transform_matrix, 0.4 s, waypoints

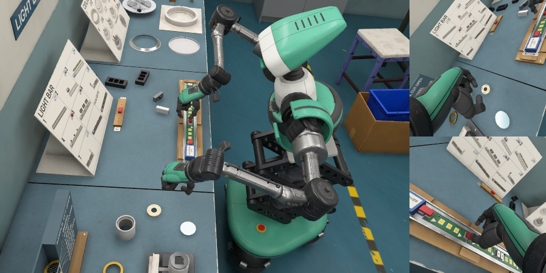R 492 16 833, 0 0 -100, 100 1 0, 11, tips 15 28 124, 15 66 125, 6 43 74, -10 40 66, -22 39 60. L 522 443 921, 0 0 -100, -83 56 1, 11, tips 17 -29 106, 18 -65 108, 7 -44 74, -10 -40 66, -21 -39 59. Base. Camera 569 1169 1852, -10 -71 -69, -99 2 12
right matrix: -0.006 1.000 0.005 0.492 1.000 0.006 -0.004 0.016 -0.004 0.005 -1.000 0.833; gripper: 0.011; thumb: 0.015 0.028 0.124; index: 0.015 0.066 0.125; middle: 0.006 0.043 0.074; ring: -0.010 0.040 0.066; little: -0.022 0.039 0.060
left matrix: -0.558 -0.830 -0.004 0.522 -0.830 0.558 0.003 0.443 0.000 0.005 -1.000 0.921; gripper: 0.011; thumb: 0.017 -0.029 0.106; index: 0.018 -0.065 0.108; middle: 0.007 -0.044 0.074; ring: -0.010 -0.040 0.066; little: -0.021 -0.039 0.059
base: 0.000 0.000 0.000

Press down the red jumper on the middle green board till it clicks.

right matrix: -0.006 1.000 -0.004 0.492 1.000 0.006 -0.004 0.016 -0.004 -0.004 -1.000 0.815; gripper: 0.012; index: 0.016 0.066 0.125; little: -0.021 0.039 0.060
left matrix: -0.558 -0.830 -0.006 0.523 -0.830 0.558 0.003 0.443 0.001 0.007 -1.000 0.920; gripper: 0.010; index: 0.017 -0.065 0.107; little: -0.021 -0.039 0.060
